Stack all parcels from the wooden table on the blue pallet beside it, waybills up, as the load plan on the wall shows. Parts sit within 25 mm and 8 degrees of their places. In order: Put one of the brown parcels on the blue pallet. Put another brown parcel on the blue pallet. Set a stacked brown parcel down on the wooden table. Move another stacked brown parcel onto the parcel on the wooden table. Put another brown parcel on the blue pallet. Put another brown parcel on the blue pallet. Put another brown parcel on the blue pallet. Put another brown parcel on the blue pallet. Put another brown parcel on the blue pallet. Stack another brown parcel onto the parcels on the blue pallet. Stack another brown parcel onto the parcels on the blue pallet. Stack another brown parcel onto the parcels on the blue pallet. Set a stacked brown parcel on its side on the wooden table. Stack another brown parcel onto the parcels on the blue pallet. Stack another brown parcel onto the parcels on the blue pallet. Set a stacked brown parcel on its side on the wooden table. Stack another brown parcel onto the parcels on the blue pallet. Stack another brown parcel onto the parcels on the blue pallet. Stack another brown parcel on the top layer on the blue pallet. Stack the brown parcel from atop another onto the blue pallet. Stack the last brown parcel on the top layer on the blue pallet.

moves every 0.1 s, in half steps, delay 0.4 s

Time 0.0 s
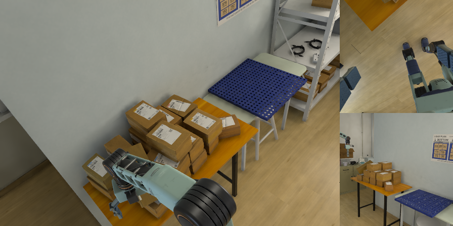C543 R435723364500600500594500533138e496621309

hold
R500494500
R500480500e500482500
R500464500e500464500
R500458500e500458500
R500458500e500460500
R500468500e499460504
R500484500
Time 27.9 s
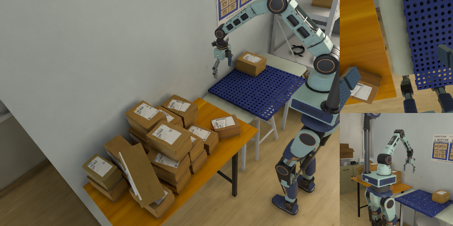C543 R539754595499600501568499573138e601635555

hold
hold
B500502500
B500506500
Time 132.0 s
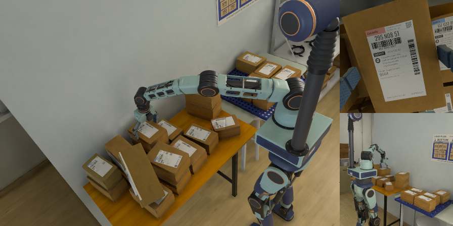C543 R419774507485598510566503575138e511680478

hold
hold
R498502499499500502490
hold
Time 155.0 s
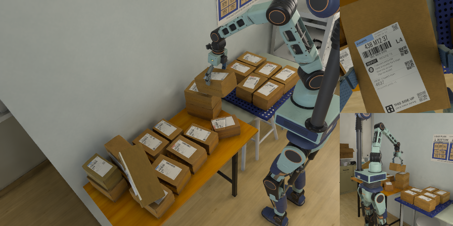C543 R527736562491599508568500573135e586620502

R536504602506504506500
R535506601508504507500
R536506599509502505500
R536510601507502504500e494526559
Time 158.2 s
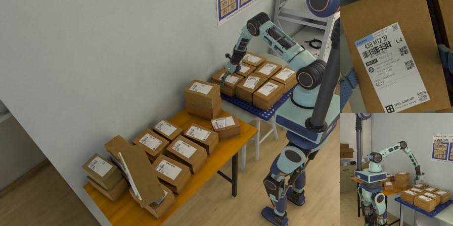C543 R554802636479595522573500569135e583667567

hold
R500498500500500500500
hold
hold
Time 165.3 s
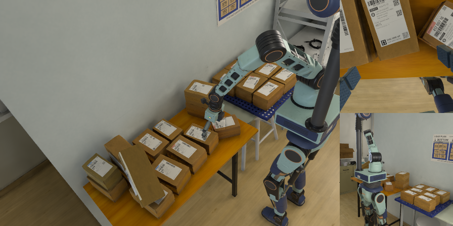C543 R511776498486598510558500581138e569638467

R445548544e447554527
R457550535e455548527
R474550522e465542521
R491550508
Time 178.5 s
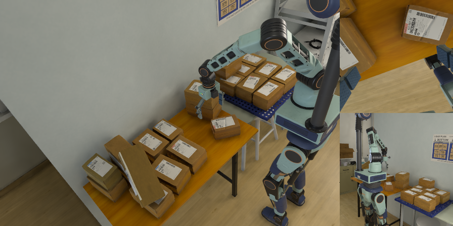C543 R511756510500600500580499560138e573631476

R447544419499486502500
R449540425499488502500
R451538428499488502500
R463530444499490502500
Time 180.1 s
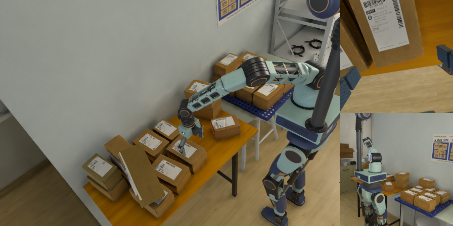C543 R483780475502600502566497575138e555660462

R492544507502500501500
R500532504
R504520505
R506512506498500503500
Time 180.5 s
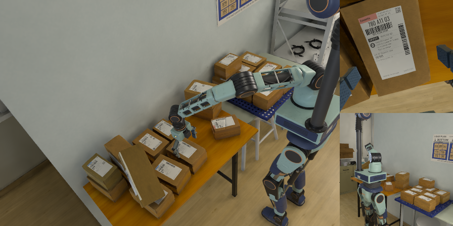C543 R474791483507600507565490575138e546678466

R504506505495500504500
R502504504494500506500
R502504504494500506500
R501504503493500505500
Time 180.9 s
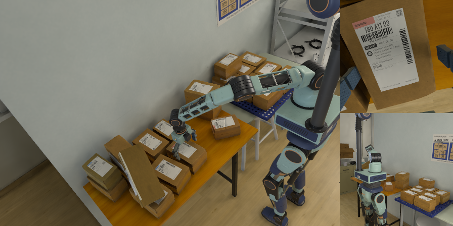C543 R474798485506600507566491575138e544683467

R501508503494500503500
R500514500496500502500
R500518500
R500514500
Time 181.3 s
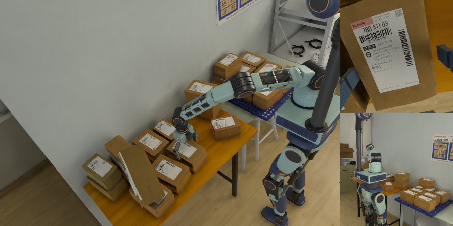C543 R474799485502600503566497575138e544680468

hold
hold
R500500500499500502487
hold
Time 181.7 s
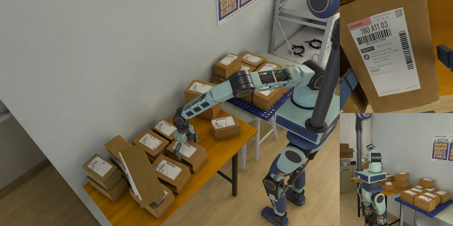C543 R474802485500600500566500575138e544680470

hold
hold
R502502501
hold
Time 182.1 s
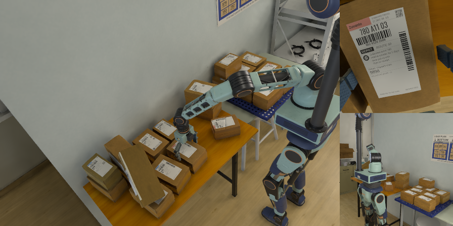C543 R474802485500600500566501575136e544680471

R502502501501500498494
hold
hold
hold
hold
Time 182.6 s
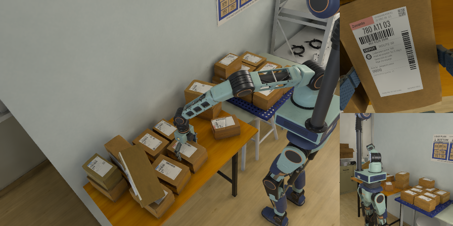C543 R474802485499600499566501575129e544680471

R502484501
R502464501
R497432498
R498410499
R498398499e524442491
R500394500
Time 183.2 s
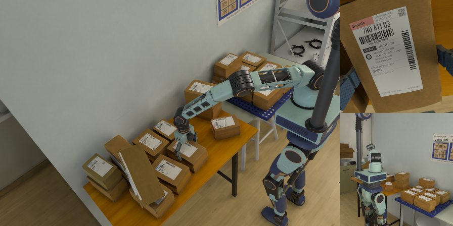C543 R475802485500600500566500575129e544679470

R502390501
R502388504500502500500
R510394515500506500500
R519400527500508500500
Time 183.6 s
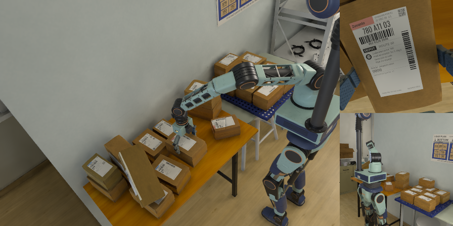C543 R474784485500600500566500575129e548668469

R532410544500512500500e534444508
R542426559500518500500
R552448571501522498500
R557464581501524498500
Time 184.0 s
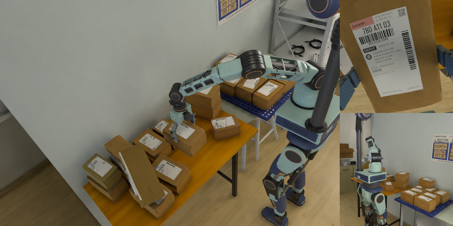C543 R475761486500600500567500574129e554655470

R561482583500526500500
R561492583500528500500
R562496589501528498500e515478522
R561496586501528498500
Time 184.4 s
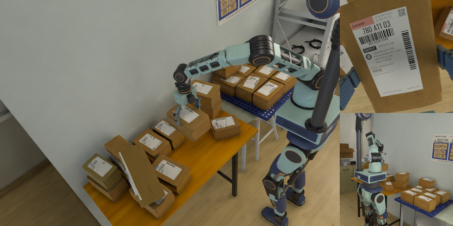C543 R484745499500600500576500565129e562642473

R563496587501530498500
R563496587501530498500
R561496586501528498500
R561496586500528500500e505492528
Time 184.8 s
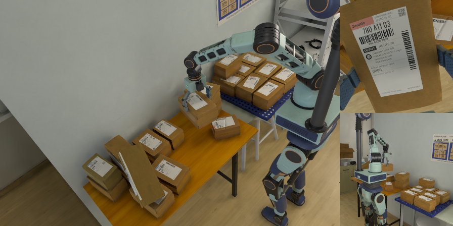C543 R498743517499600499588501548129e568635479

R564496585500530500500
R564498585503530499500
R563496587503530499500
R560496585500530500500
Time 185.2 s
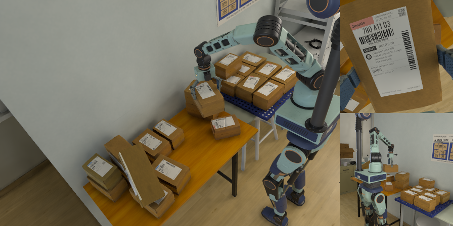C543 R511743536500600500596500527129e570631486

R563496587500532500500
R562498584501530498500e492508539
R562496584503528499500e489512540
R561496586503528499500
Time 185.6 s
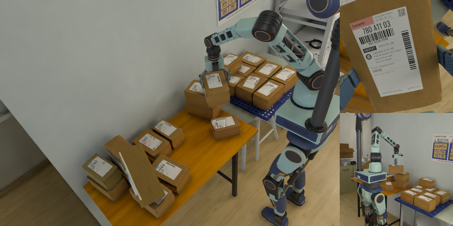C543 R525743555500600500600500504129e571630493

R563496587501530498500
R561496586500530500500
R563496587502528501500
R563496587503528499500e494522559
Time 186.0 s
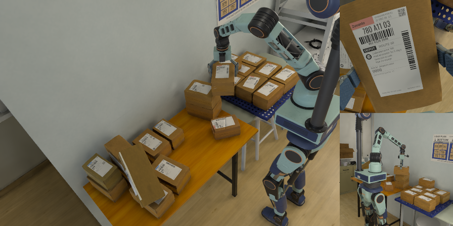C543 R539743574500600500598500481129e569632503

R562498584503528499500e493528561
R561498586503528499500e500528564
R563498587502528501500e507530568
R561500586502526501500
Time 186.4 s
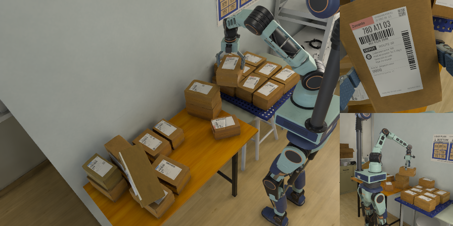C543 R553743593500600500591500459129e569635516

R560508580503524499500
R555514573503522499500
R537522551503516499500
R521524528503508499500
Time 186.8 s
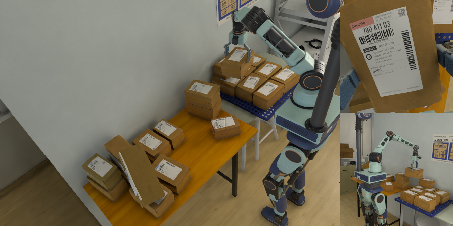C543 R566743612500600499581500441129e568642530

R506512510502504501500
R502500501
hold
hold
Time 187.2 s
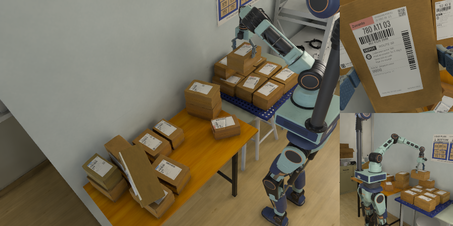C543 R578747628500600500570500428129e572649545

hold
hold
R500512500
R500530500
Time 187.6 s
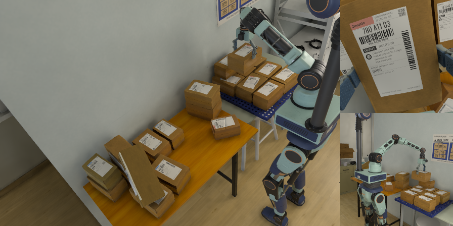C543 R579749629500600500568500427129e572650546

R500548500
R500556500e486532513
R500562500e485536514
R497564501
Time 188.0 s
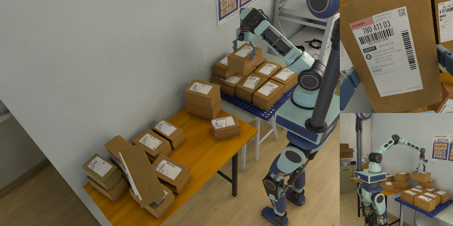C543 R579751629500600500569500427129e572651546

R500564500
R500556500
R500542500
R500532500
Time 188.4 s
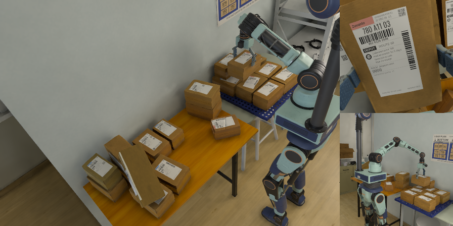C543 R578765629500600500568500427129e569657549

R500522500
R498516499
R500508500
hold
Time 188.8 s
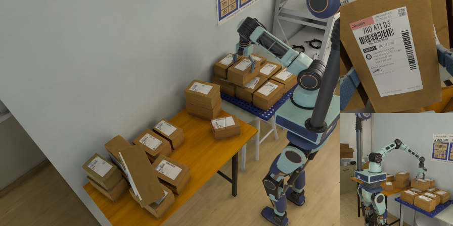C543 R578777630500600500569500427129e568664553

hold
R500498500
hold
hold
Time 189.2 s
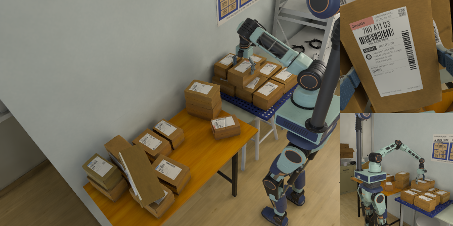C543 R578780629500600501569501427129e568666554

hold
R500496500
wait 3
R500500500500500500510
R500500500500500500504
hold
hold
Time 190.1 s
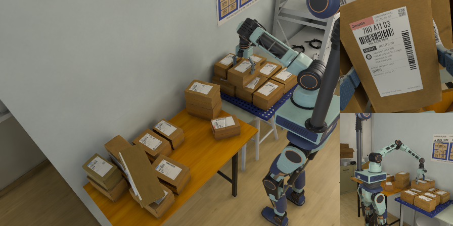C543 R578780630500600500569500427129e568665554

hold
R501498498503500502500
R501494498506500506500
R502490497506500506500
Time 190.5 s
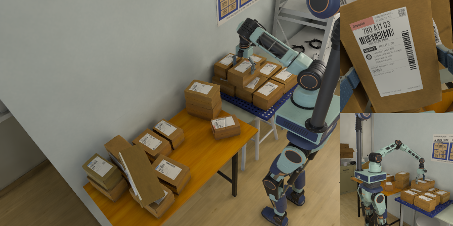C543 R578780630500600500568500427133e568665554

R501488498506500506500
R498488499508500507500
R500486500508500507500
R498488503506500506500
